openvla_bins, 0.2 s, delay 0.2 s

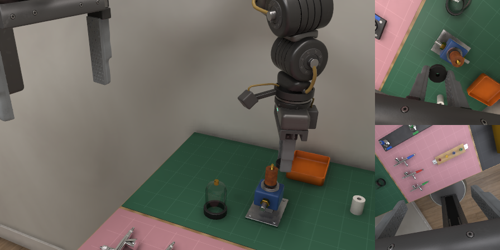R -136 -39 412, 0 90 45, -61 35 -71, 110. L 188 68 766, 0 89 45, 10 -45 89, 28. Camera 553, 0 -89 -45

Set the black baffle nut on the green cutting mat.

128 128 128 128 128 128 255 132 145 124 127 156 141 40
